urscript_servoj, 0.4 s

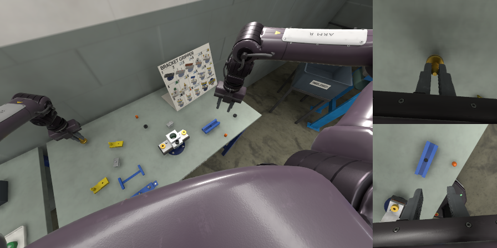R joints 126 61 -127 115 -79 13 0, 434 -298 233, 0 0 -100, -64 -77 0, 39. L joints 86 38 -121 42 -63 22 -61, 588 450 58, 0 1 -100, 33 -94 0, 11. Torso joints 800. Base. Camera 125 -20 678, 52 -16 -84, -30 -96 0
servoj([2.1993, 1.0597, -2.2120, 2.0000, -1.3752, 0.2227, -0.0046]) # right
rq_move(164) # right
servoj([1.4924, 0.6705, -2.1174, 0.7305, -1.0941, 0.3785, -1.0573]) # left
rq_move(230) # left
set_torso([0.800])
set_base([0.000, 0.000, 0.0000])

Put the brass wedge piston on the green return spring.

servoj([2.1975, 1.0586, -2.2122, 1.9990, -1.3737, 0.2221, -0.0043]) # right
servoj([1.5945, 0.8068, -1.9991, 1.1833, -1.1901, 0.1621, -0.8257]) # left
rq_move(254) # left
set_base([0.000, 0.000, -0.0003])
